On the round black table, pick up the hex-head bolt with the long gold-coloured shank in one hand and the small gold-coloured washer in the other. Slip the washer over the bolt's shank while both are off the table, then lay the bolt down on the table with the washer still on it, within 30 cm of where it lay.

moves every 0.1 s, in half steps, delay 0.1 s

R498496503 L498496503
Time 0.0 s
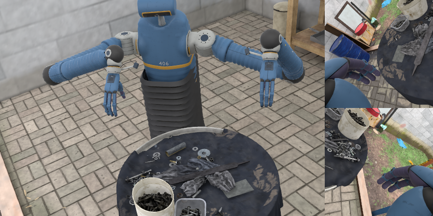C535 R416743611500600500476500403116t515473639i523611642m506611642r489611637e319735690 L578734590500600500524500597116t515527639i523389642m506389642r489388637e634766684

Ri499500500m500498500
Ri497500500m499475498r500488501
Ri495500500m499442479r499450491
Ri493500500m500432453r500427464
Rm501452449r502437437
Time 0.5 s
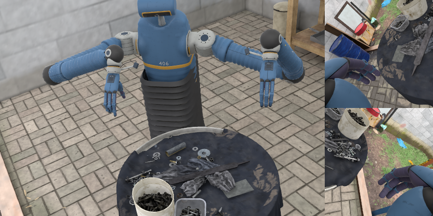C535 R416743611500600500476500403101t515473639i519611642m505567631r489578635e319735690 L578734590500600500524500597116t515527639i523389642m506389642r489388637e634766684

Rm502480461r502470444
Rm501495483
Rm500499492r501500491
Rm500500497
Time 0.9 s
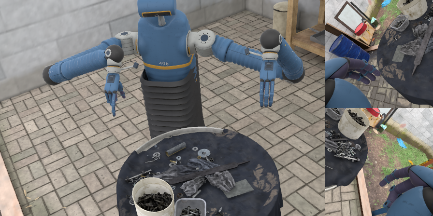C535 R416743611500600500476500403085t515473639i515611642m507534583r491531572e319735690 L578734590500600500524500597116t515527639i523389642m506389642r489388637e634766684

hold
Lr500512501
Lr499550491
Li501500500r500573464
Lr502563437
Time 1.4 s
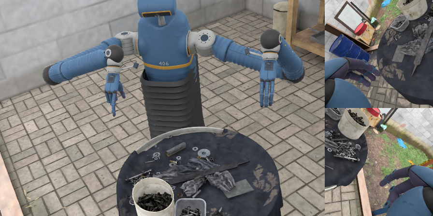C535 R416743611500600500476500403085t515473639i515611642m507534581r491531571e319735690 L578734590500600500524500597116t515527639i523389642m506389642r489407638e634766684

Lr502530444
hold
Lr501500491
Rt500501500
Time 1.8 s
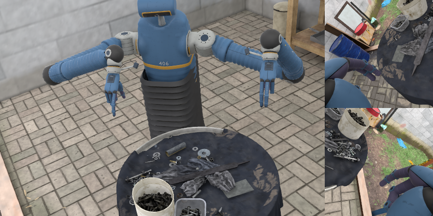C535 R416743611500600500476500403085t515473639i515611642m507534581r491531571e319735690 L578734590500600500524500597116t515527639i524389642m506389642r491469573e634766684

R506500499500498500500t500504501i500496500 L494498499500506500500t500497501i500504500m500504500
R516504493499496497500t500507502i500493500 L487502490500514500500t500493502i500507500m500507500
R527510486499492497500t500509502i500490500 L479508480500522500500t500490502i500510500m500510500
R535512482499490497500t500510502i500490500 L472514473500530500500t500489502i500510500m500511500
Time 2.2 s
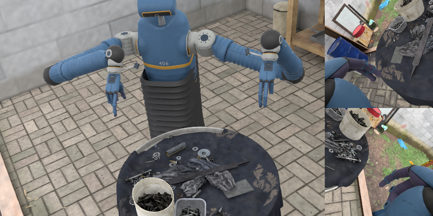C535 R417743611501600500478500403079t515476639i515607642m507534581r491531571e320736689 L577734589500600500528500596116t515525639i524393642m506393642r491469571e633766683

R542514479499488497500t500509504i500489500 L469516471498534499500t500490503i500511500m500511500
R548514476499486494500t500511501i500489500 L467514470498536499500t500490502i500511500m500511500
R552516473499484494500t500512500i500489500 L466514472499536502500t500489501i500511500m500511500
R553518472499484494500t500511499i500489500 L464516471499538502500t500489499i500511500m500511500
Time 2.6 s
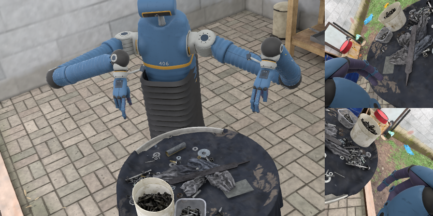C535 R427747606503600500487501401060t515489644i515593642m507534581r491531571e326738684 L571739583501600500550499586089t515511644i524407642m506407642r491469571e628770676

R555520473499484494500i500489500 L467516470500538500500i500511500m500511500
R555520473499484494500t500503500i500489500 L467516470500536500500i500511500m500511500
R553518472499484494500i500489500 L465516469500536500500i500511500m500511500
R553518472497484493500t500505498i500489500 L465516469498538499500t500495498i500511500m500511500
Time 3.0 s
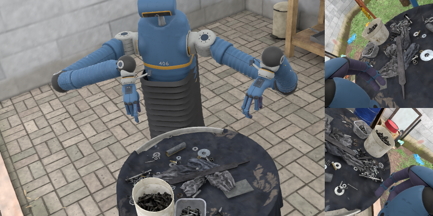C535 R439752599506600501499501400045t515497645i515579642m507534581r491531571e333741678 L564743576500600500572500569068t515504645i524421642m506421642r491469571e620773668

R555520473497484493500t500505500i500489500 L467516470498538499500t500495500i500511500m500511500
R555520473498484496500t500507501i500489500 L467514470500536500500t500493501i500511500m500511500
R555518473498484496500t499509501i500489500e547528473 L465516469500536500500t500491501i500511500m500511500e459498463
R553518472499484494500t499511501i500495500 L466516467500536500500t500489501i500505500m500505500e470482469
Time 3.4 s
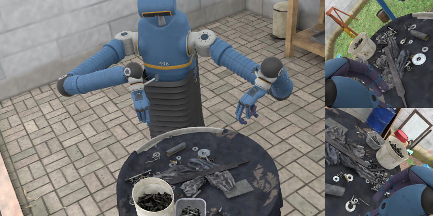C535 R451757592509600501511500401032t516503643i515565642m507535580r491531571e341745673 L557747568500600500589500546047t515497643i524435642m506435642r491469571e611775660

R555518473499484494500t499512501i500496500 L467516470500538500500t500488501i500505500m500505500e475474472
R555518473499486494500t499512501 L467514470499538502500t500489501e474474474
R555518473499486494500t499512500 L467516470497536501500t500489500e463482468
R553518472499484494500t499501500i500498499 L467516470498536499500t500499500i500502500e458480465
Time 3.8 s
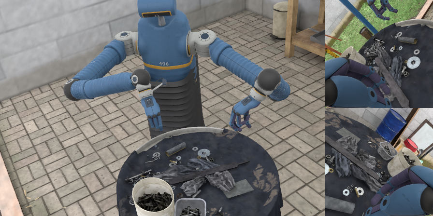C535 R463761586512599502522499402018t516514644i515559642m506536580r491531571e350749668 L550752561500600500598500520026t515483645i524442642m506442642r491469571e606770654

R553520472497484493500t499502500i500495498m500498498r500501497 L465516469500536500500t500490501i499506498m500506498r500500498e457474464
R555520473497484493500t499501500i499500500m500498500r500500499 L465514469500536500500t500499500i499500500m501500500r500500499e457468466
R555518473499484494500t499505500i500501501 L467514470498538499500t500496499i500499500e456464465
R552520473499484494500 L467514470498538499500t500499499m500497501r500500501e453462466
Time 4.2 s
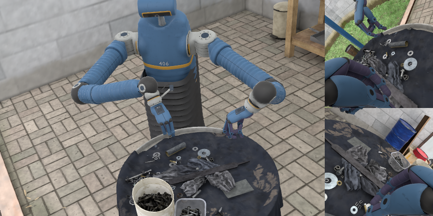C535 R475766579516599503534498406014t516517645i515556641m506535580r491532569e360753664 L543756554500600501600500493012t515474645i523447641m506446641r491469570e598764648

R552526473499484494500t498505500r500500501 L469516471500534500500t500492500i500504499m500504498r500500499e452464468
R550528472499486494500 L469512474500530500500t500499500i500499500m499500500r500500501e452466470
R545530476499486494500t499505500 L477508481498526499500i500499500m500499500e460470477
R540530480498486496500 L482504487498520499500r500500501e466478483
